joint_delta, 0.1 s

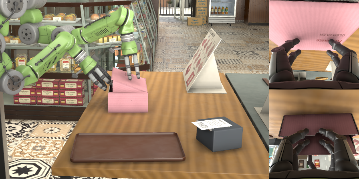R joints -46 -33 46 107 118 105 95, 436 -8 94, 68 1 -73, -1 100 0, 26, tips 19 -21 147, 18 21 147, -18 22 147, -18 -21 147. L joints -21 -1 77 40 46 -134 -19, 553 29 132, 18 0 -98, -1 100 -1, 80, tips 19 48 147, 18 -48 146, -18 -48 146, -18 47 147. Torso joints 670. Base. Camera 541 -1813 571, 1 96 -27, 100 -1 0

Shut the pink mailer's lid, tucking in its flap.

R495485509516489514495499t500500500i500500499m500499499r500500500 L495482507508497499502497t500499501i500502501m500499500r500501500 B500500500
